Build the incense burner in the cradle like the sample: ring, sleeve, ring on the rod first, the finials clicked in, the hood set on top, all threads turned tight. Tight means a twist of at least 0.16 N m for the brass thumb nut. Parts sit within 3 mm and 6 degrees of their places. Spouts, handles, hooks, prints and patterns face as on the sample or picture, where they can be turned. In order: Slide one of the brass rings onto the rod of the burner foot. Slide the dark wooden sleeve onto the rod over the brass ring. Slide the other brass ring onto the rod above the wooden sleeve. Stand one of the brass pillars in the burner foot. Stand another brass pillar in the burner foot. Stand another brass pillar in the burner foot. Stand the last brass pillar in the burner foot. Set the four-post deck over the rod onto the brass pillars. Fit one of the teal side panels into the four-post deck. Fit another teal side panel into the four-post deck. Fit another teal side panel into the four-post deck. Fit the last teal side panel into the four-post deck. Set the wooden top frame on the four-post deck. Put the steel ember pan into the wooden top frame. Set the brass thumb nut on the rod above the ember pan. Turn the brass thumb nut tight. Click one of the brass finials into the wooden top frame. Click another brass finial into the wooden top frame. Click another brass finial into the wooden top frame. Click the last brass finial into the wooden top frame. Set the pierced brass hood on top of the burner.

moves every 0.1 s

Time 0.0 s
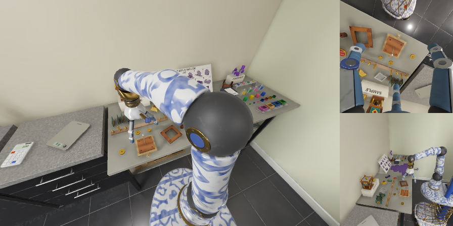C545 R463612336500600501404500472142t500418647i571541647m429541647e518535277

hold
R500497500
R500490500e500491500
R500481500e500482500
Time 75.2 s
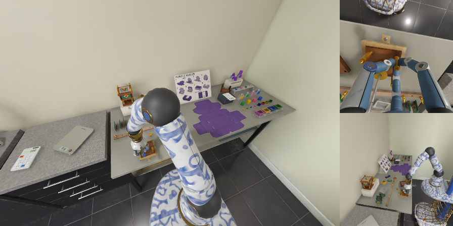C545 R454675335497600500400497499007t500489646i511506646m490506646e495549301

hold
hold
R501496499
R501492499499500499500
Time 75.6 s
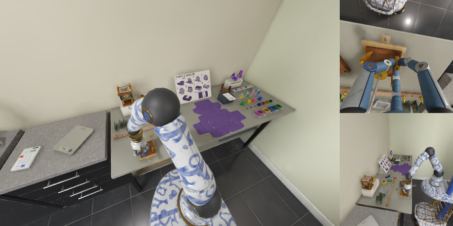C545 R454674335497600500400497499007t500489646i511506646m490505646e495549301

R501490499
R500492500
R500495500
R500497500
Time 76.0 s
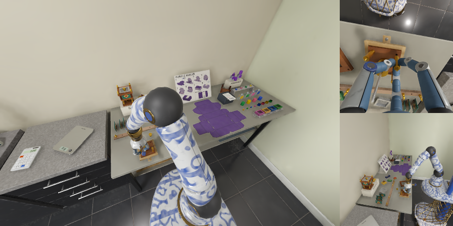C545 R454671335498600499400498499007t500489646i511506646m490505646e496547300

hold
hold
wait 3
R500501500
R500503501500500501500
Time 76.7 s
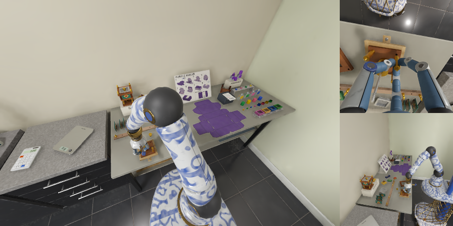C545 R454672335498600499400498499007t500489646i511506646m490505646e496547300

R500505501501500502500
R500505500
R500505499
R500505500
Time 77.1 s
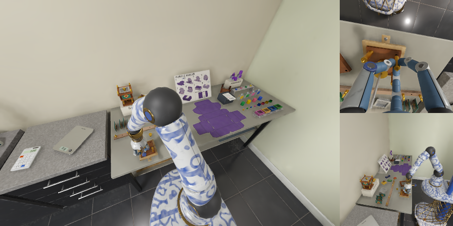C545 R454674335496600500400496499007t500489646i511506646m490505646e496548300

R500505500
R500505500
R500505500
R500505500
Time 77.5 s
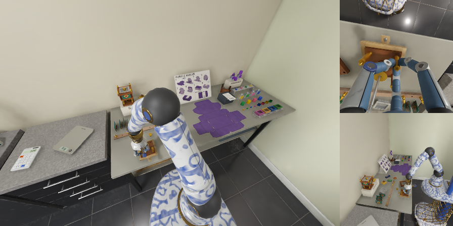C545 R454676335496600500400496499007t500489646i511506646m490505646e495549302

R500505500
R500504500
hold
R500500500
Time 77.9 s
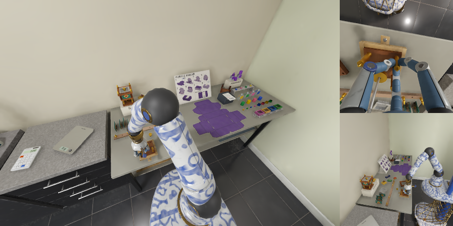C545 R454677335496600500400496499007t500489646i511506646m490505646e494550302

hold
hold
hold
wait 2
Rt500505498i492495496m508496496
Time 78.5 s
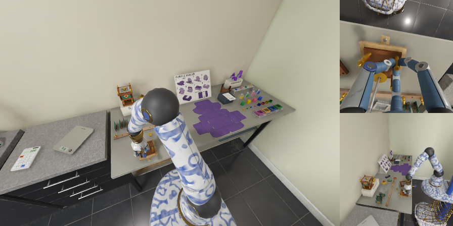C545 R454677335496600500400496499007t500489646i511506646m490505646e494550302

R501501500t500500499i499500500m501500500
Rt500499500i501501500m499500500
Rt500499500i501501500m498501500
Rt500498500i502501500
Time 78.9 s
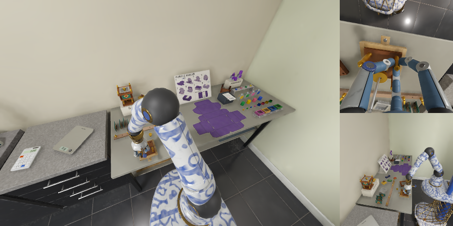C545 R454677335496600500400496499011t500487646i513507646m488506646e494550302

Rt500497500i502501500m498501500
R500499500t500496500i504502500m497502500
R499489500i502501500m496502500
R499478500t500498500m497502500
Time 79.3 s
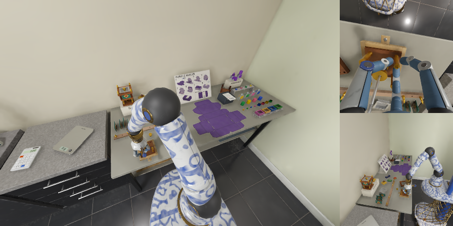C545 R454674335496600500400496499018t500483646i516509646m485508646e495549301

R500464501t500496500i502502500m496503500
R501454503500499500500
R504449510i502501500
R508451519
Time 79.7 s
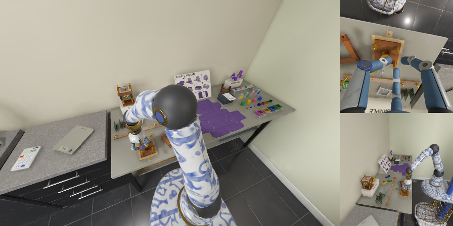C545 R455655338496600500400496498025t500480646i517510646m482510646e503543294

R514466534500499499500i501500500
R519484546500498499500
R521502553499497499500
R523513554
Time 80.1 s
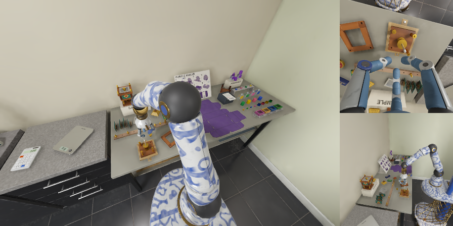C545 R463650356497600499400497495025t500480646i518510646m482511646e506544299

R524517554500498499500
R524516554501498499500
R525515554501498499500
R526514554501498499500
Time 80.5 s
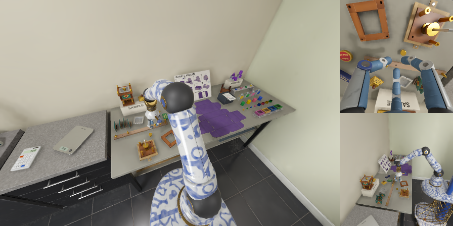C545 R473657379499600499400499492025t500480646i518510646m482511646e506552314

R527513554
R528511553501499500500
R528508548501499500500
R525507541
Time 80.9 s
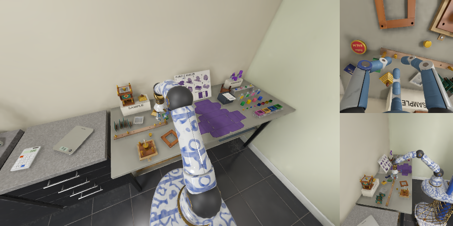C545 R484661399499600499401499490025t500480646i518510646m482511646e508564328

R520512531502499500500
R514520521
R507521511
R502518504
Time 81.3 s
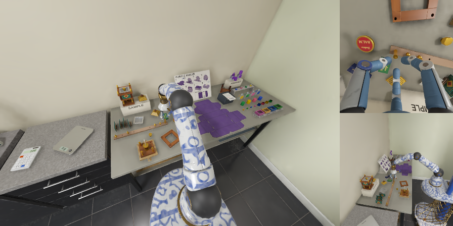C545 R489668407499600500401499489025t500480646i518510646m482511646e511572335

R500511501
R500506500
hold
hold
hold
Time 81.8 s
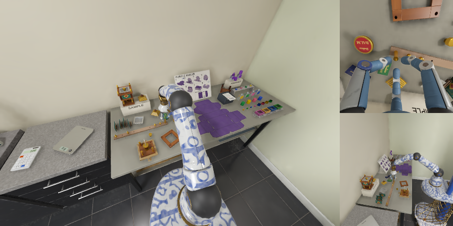C545 R489671407499600500401499489025t500480646i518510646m482511646e510573336

hold
hold
R501509500500500499500
R502518499t500501500i498499500m502499500
R501521500t500504500i496498500m504498500
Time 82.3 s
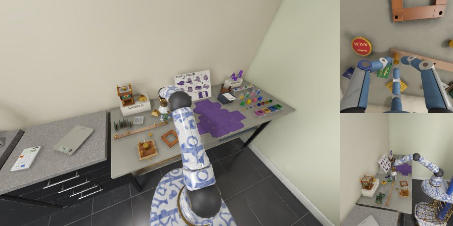C545 R490676407500600500401500489024t500480646i517510646m483510646e510575337

R501518500
R500511500i496498500m504497500
R500504500t500504500i496498500m504497500
Ri496498500m504497500
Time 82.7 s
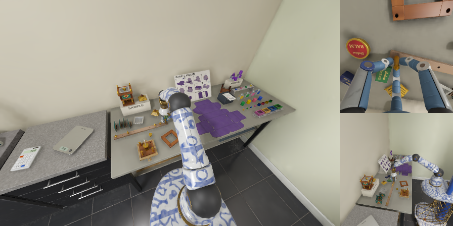C545 R490680407500600500401500489014t500485646i513508647m487507647e510577338

Rt500504501i496498500m504498500
Rt500504501i496497500m504498500
Rt500499500i499499499m501499499
R500498499t500504497i493496496m507496496
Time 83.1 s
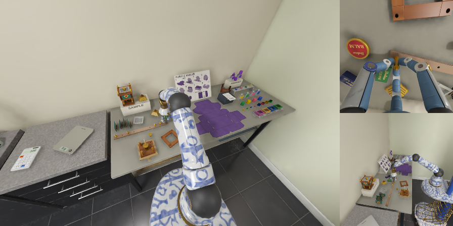C545 R490679407500600500401500489010t500486647i511507647m489506647e510577338

R500489499t500509494i487492491m513492491
R499478499499498500500t500513493i484491490m516491490
R497468495499495500500
R493464489500491500500m515492491
